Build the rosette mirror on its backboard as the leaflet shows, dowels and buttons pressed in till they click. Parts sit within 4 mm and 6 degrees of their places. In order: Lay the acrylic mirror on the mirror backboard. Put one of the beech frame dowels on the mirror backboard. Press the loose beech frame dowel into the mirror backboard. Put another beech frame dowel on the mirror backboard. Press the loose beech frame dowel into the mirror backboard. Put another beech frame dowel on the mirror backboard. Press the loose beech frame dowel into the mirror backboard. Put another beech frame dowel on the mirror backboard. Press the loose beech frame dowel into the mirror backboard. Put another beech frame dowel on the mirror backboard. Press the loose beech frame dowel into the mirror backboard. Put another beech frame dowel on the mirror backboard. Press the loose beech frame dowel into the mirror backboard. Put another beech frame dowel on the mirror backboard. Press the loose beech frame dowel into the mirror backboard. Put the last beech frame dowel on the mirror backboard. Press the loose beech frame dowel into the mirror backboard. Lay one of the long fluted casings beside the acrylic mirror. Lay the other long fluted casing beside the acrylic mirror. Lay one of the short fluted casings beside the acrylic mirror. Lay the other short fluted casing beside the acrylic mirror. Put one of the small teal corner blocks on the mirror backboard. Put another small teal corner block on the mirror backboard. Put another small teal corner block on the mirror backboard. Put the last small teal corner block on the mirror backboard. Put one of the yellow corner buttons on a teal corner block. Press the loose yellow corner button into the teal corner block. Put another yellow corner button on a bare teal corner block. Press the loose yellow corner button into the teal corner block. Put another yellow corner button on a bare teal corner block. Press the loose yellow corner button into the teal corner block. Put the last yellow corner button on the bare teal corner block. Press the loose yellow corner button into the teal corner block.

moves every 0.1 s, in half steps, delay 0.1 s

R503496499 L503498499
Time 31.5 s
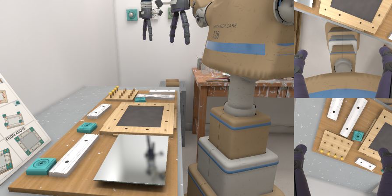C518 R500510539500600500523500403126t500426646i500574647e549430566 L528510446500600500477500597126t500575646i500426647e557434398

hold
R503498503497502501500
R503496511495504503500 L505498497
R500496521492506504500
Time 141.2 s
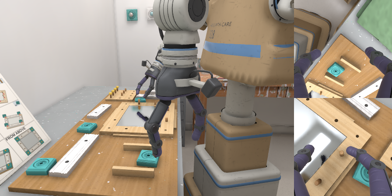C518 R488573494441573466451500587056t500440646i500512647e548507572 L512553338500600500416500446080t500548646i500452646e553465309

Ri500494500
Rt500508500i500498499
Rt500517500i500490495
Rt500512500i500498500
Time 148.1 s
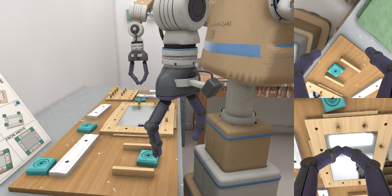C518 R489557490502600496598497478000t500491646i500505646e508461536 L512553338500600500416500446080t500548646i500452646e553465309

R498494508
R501498503502498501500
hold
hold
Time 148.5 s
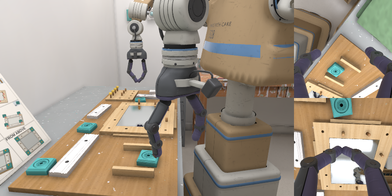C518 R487556493500600500599500486000t500491646i500505646e509458535 L512553338500600500416500446080t500548646i500452646e553465309

R502512501e492520500
R502532501e487538502
R501554503
R503572503
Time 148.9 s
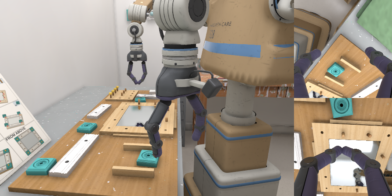C518 R487561493500600500599500486000t500491646i500505646e506465535 L512553338500600500416500446080t500548646i500452646e553465309

R504572501499502502500e483562495
R502558501e488554498
R501540503e493538496
R502524501
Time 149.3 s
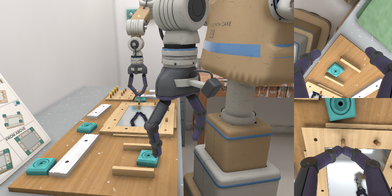C518 R487575493500600500599500485000t500491646i500505646e504474534 L512553338500600500416500446080t500548646i500452646e553464308

R504516501
R504516501
R502518501
R501520503
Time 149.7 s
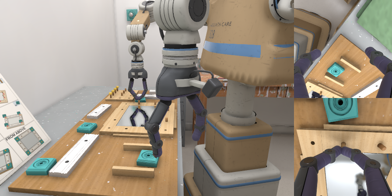C518 R487579493500600500599500485000t500490646i500503644e503477534 L512553338500600500416500446080t500548646i500452646e553465308

Rt500503498
Ri500500501
R503508503t500503498
Ri500501502
R503504503t500502499
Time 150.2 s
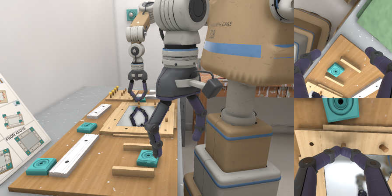C518 R487581493500600500599500485000t500489645i500502643e503478533 L512553338500600501416500446080t500548646i500452646e553465309

R501488503t500499500i500506503
R498472508t500494500i500513503
R485462527497500501500t500490500i500516502
R474464551496500501500
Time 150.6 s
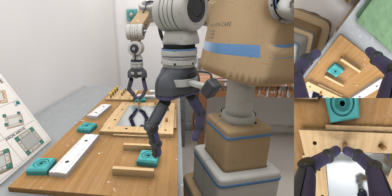C518 R485576495499600499599501485011t500484645i500512646e505475536 L512553338500600500416500446080t500548646i500452646e553465309

R461474572494500500500t500496501
R454486582492498500500i500502500e528508551
R453494584491498501500t500501500e526516544
R454498582491500501500t500502500e521514534
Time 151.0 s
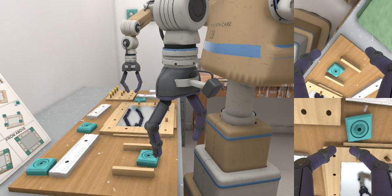C518 R476573512499600493599500486022t500480646i500519647e512476548 L512553338500600500416500446080t500548646i500452646e553465308

R454498582493500502500i500499500e513518519
R454500580493500502500e507520513
R457506572493500502500e496516499
R463510564495500503500t500501500i500499500
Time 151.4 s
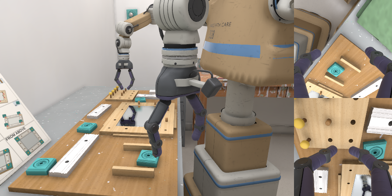C518 R465574529499599487599499486020t500482646i500518647e514479551 L512552338500600500416500446080t500548646i500452646e553465308

R473516546
R486518525499500502500e487526488
R497510510
hold
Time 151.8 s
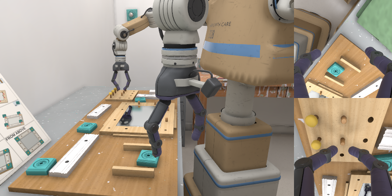C518 R461577536499599485599499486018t500482646i500517647e512483550 L512553338500600500416500446080t500548646i500452646e553465308

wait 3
R503498499
hold
R503498497
hold
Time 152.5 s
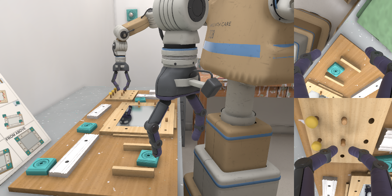C518 R461578536498599486599500486018t500482646i500517647e512483550 L512553338500600500416500446080t500548646i500452646e553465308

hold
hold
R503502499
R504510499
R504518499
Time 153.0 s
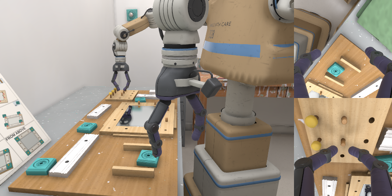C518 R461578536498599486599500486018t500482646i500517647e512483550 L512553338500600500416500446080t500548646i500452646e553465308

R502522501
R502518501499502502500
R504512499
R504504499
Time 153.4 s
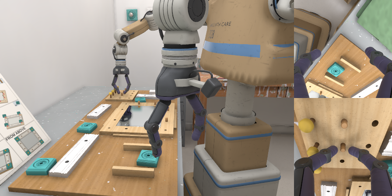C518 R461583536498599485599500485018t500482646i500517647e512487549 L512553338500600500416500446080t500548646i500452646e553465308

R502500501500500500500
hold
Rt500505500i500495500
hold
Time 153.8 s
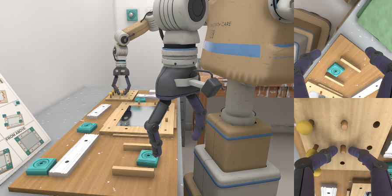C518 R461584536498599485599500485018t500483646i500517647e512487549 L512553338500600500416500446080t500548646i500452646e553465308

R504496499t500505500i500495500
Rt500505500i500495500
R503496499t500505500i500495500
Rt500501499i500497499
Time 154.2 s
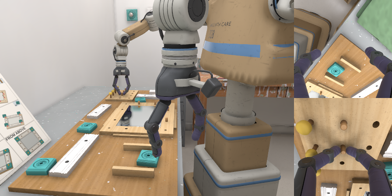C518 R461584536498599485599500485008t500488646i500513647e512487549 L512553338500600500416500446080t500548646i500452646e553465308

Rt500505497i500491496
Rt500509496i500485493
Rt500511495i500484492
hold
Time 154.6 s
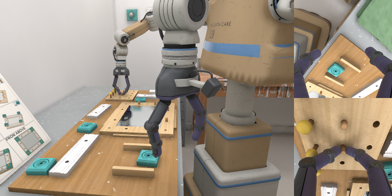C518 R461584536498599485599500485005t500489646i500511646e512487549 L512553338500600500416500446080t500548646i500452646e553465308

hold
hold
hold
R504496501
hold
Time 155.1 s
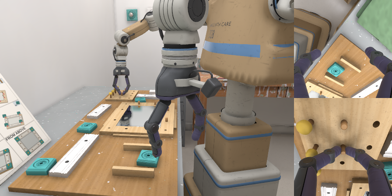C518 R461584536498599485599500485005t500490645i500511646e512487549 L512553338500600500416500446080t500548646i500452646e553465308

hold
R503496499
hold
R503494499
R503488499
R504478499
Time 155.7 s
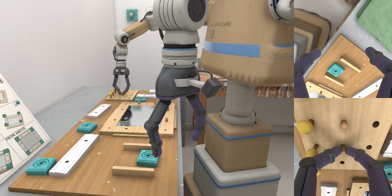C518 R461583536498599485599500485005t500490645i500511646e512487549 L512553338500600500416500446080t500548646i500452646e553465308

R504466499
R502454494
R503452470
R506456441
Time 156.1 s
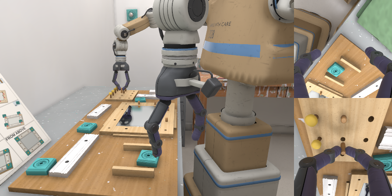C518 R461575533497599485599500485005t500490645i500511646e513482551 L512553338500600500416500446080t500548646i500452646e553465308

R505470416
R505486401
R507494395
R507496395
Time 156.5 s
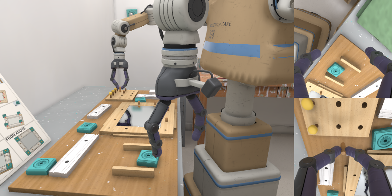C518 R462571516498599486599500485005t500490645i500511646e510480547 L512553338500600500416500446080t500548646i500452646e553465309

R507496397
R507498397
R507498397
R507498397e472500427
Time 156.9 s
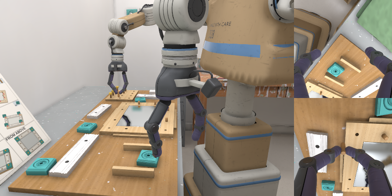C518 R462571493498599486599500485005t500490645i500511646e504481536 L512553338500600500416500446080t500548646i500452646e553465309

R506496399
R505496397
R507498397
R507500395
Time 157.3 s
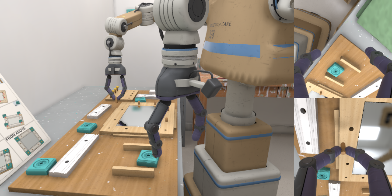C518 R463571467498599486599500485005t500490645i500511646e498482515 L512553338500600500416500446080t500548646i500452646e553465308

R506502406
R507508416
R505516443
R504518468
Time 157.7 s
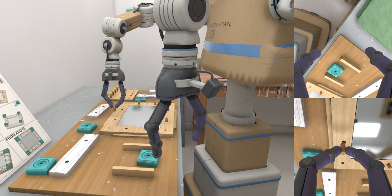C518 R464573449498599486599500485005t500490645i500511646e498484500 L512553338500600500416500446080t500548646i500452646e553465308

R502512488
hold
hold
hold
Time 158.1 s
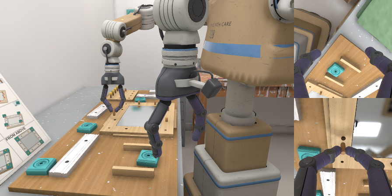C518 R463575447498599485599500485005t500490645i500511646e498486495 L512553338500600500416500446080t500548646i500452646e553465309

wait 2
R503496505
hold
R503498505
hold
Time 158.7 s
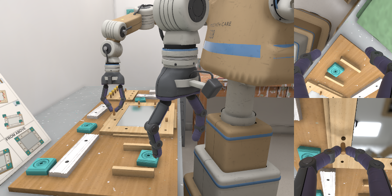C518 R463575447498599485599500485005t500490645i500511646e498486496 L512553338500600500416500446080t500548646i500452646e553465308

hold
R505504504
R505512506
R505518506
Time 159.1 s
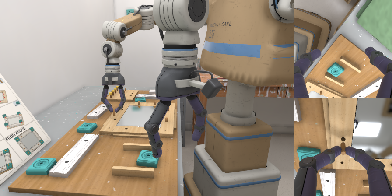C518 R464576447498599485599500485005t500490645i500511646e498486496 L512553338500600501416500446080t500548646i500452646e553465308

R505522506
R503520505
R503514503
hold
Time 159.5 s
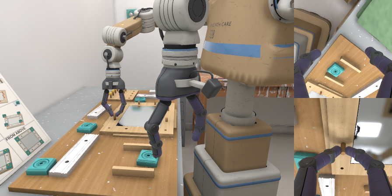C518 R464581447498599485599500485004t500490645i500510646e498490496 L512553338500600500416500446080t500548646i500452646e553465308

hold
hold
R503498503
R503494503
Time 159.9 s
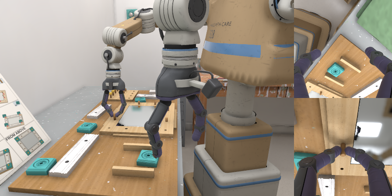C518 R464581447498599485599500485004t500490645i500510645e499490495 L512553338500600500416500446080t500548646i500452646e553465309

R504494501
R504494499
hold
hold
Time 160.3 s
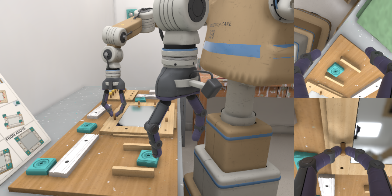C518 R464580447498599485599500485004t500490645i500510645e499489495 L512553338500600500416500446080t500548646i500452646e553465308

hold
Rt500511496i500486495
R502498501
R502502501
R503504503
R503504503t500510495i500484493
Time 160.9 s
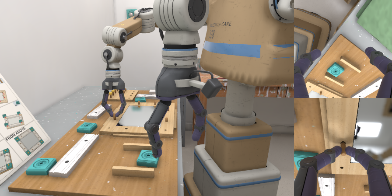C518 R464581447498599485599500485004t500490646i500511646e499490495 L512553338500600500416500446080t500548646i500452646e553465308

R503506503
hold
hold
hold
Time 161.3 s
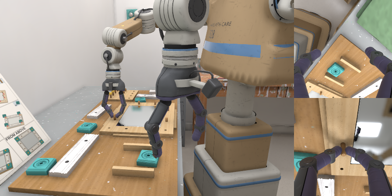C518 R464581447498599485599500485004t500490645i500511646e499490494 L512553338500600501416500446080t500548646i500452646e553465309

hold
R503500505
R502500507
R502500507
hold
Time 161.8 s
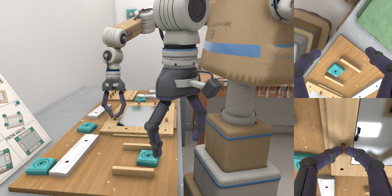C518 R463581447498599485599500485004t500490645i500511646e499490495 L512553338500600501416500446080t500548646i500452646e553465309

R503500505
hold
hold
R503500503
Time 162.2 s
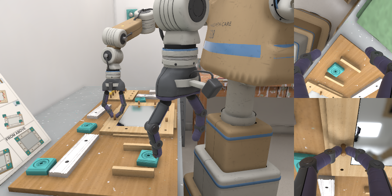C518 R464582447498599485599500485004t500490645i500511646e499490495 L512553338500600500416500446080t500548646i500452646e553465309

hold
hold
Rt500505498i500492497
R501496503t500501500i500499500
R502486501t500498500i500502500
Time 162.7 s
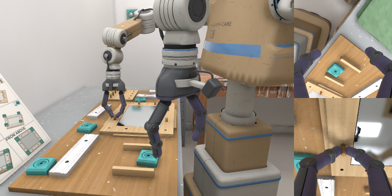C518 R464582447498599485599500485005t500490645i500511646e499490495 L512553338500600500416500446080t500548646i500452646e553465309

R504476501t500496500i500504500
R504474501
R504478501i500502500
Rt500498500
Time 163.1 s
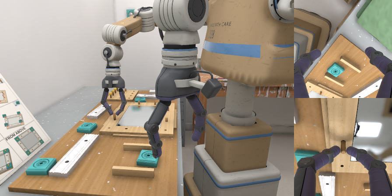C518 R463578447498599485599500485011t500487646i500514646e498488496 L512553338500600500416500446080t500548646i500452646e553465308

hold
hold
hold
R502496501t500499500
R503496499t500504500i500495500
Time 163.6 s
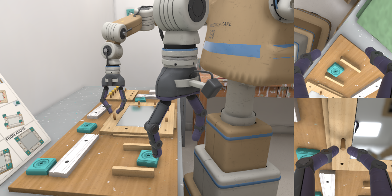C518 R464577447498599485599500485014t500485646i500515647e498487496 L512553338500600500416500446080t500548646i500452646e553465308

R503496499
Ri500495500
Rt500504500i500495500
R503498503t500504500i500495500
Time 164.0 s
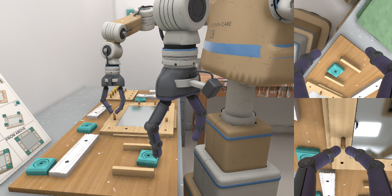C518 R463577446498599485599500485006t500488646i500511647e498487495 L512553338500600500416500446080t500548646i500452646e553465308

Rt500504500i500495500
Rt500504500i500496500
R503502503t500501500i500497499
R503506503t500505498i500491496
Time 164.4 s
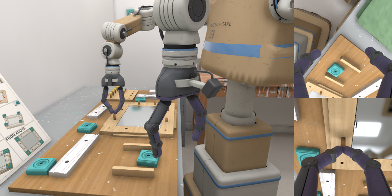C518 R463577446498599485599500485000t500492646i500507647e498487495 L512553338500600500416500446080t500548646i500452646e553465308

R503506505
R504504508t500506497i500491496
R504504508t500506498
R504506508
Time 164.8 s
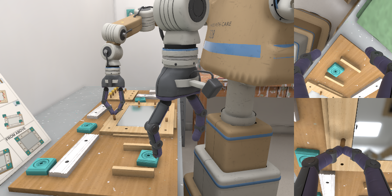C518 R463578446498599485599500485000t500493646i500505646e498488495 L512553338500600501416500446080t500548646i500452646e553465308

R504510508
R505514506
R503516503
R503520503
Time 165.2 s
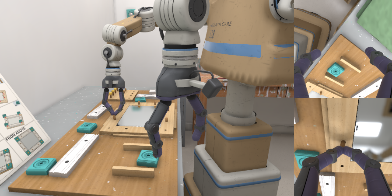C518 R464579447497599485599500485000t500493646i500506646e498489496 L512553338500600500416500446080t500548646i500452646e553465309

hold
hold
hold
hold
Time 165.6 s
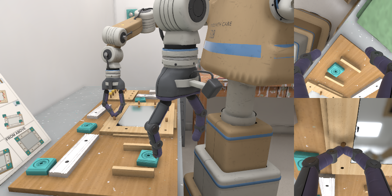C518 R463580447498599485599500485000t500494645i500506646e499490495 L512553338500600501416500446080t500548646i500452646e553465309

R505488506t500504498
R502468513t500501499i500495498
R500460540501500498500t500494500i500504500
R503464570503500499500t500490500i500511500
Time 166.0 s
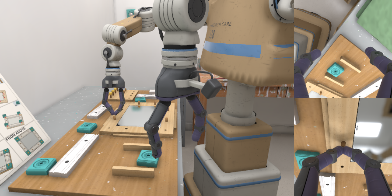C518 R463577449498599485599500485000t500493646i500506646e498486500 L512553338500600501416500446080t500548646i500452646e553465309

R503478591504500499500
R501488599e501484571
R500496601504500499500e505484566
R501496605505500497500t500499500
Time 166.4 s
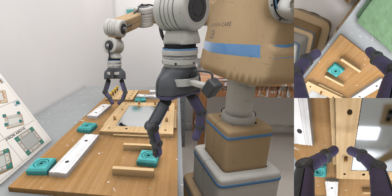C518 R463573469498599488599500485016t500483646i500516646e498482517 L512553338500600501416500446080t500548646i500452646e553465308

R501496605505500497500
R501498605504500499500
R502498603504500499500
R502498603504500499500
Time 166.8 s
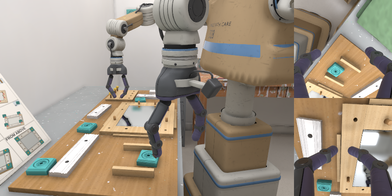C518 R463573488499600491599500485017t500483646i500517646e501481528 L512553338500600501416500446080t500548646i500452646e553465308

R502498603504500499500
R500498601506500500500
R501498599506500500500
R502498603504500499500
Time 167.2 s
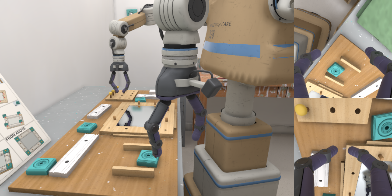C518 R463573514499600495599500485017t500483646i500517646e508480543 L512553338500600500416500446080t500548646i500452646e553465308

R502498603504500499500
R500498601506500500500
R500504594506500500500
R501510584504500499500
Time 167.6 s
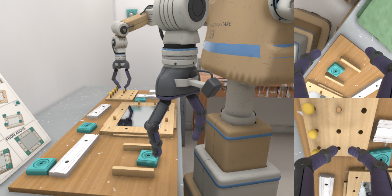C518 R463573536500600498599500485017t500483646i500517646e512480549 L512553338500600500416500446080t500548646i500452646e553465308

R503516559504500499500
R502518534
R503510511
hold
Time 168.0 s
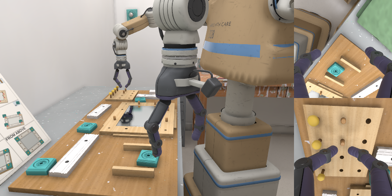C518 R463577547501600500599499485017t500483646i500517646e512483549 L512553338500600500416500446080t500548646i500452646e553465308

R503498499
hold
hold
R501502496
